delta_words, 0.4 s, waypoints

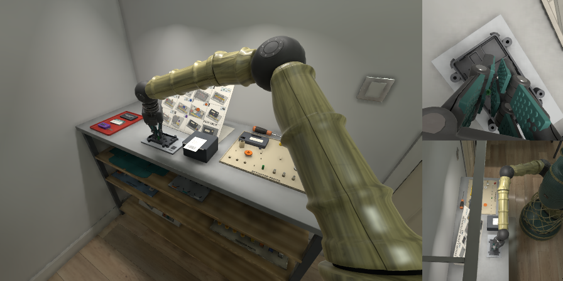R -258 436 733, -5 95 30, 98 0 18, 8. Base. Camera 490, 0 55 83, 100 0 0

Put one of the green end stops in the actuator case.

R down 14 away 1 tipaway 1 close 8 B500500500
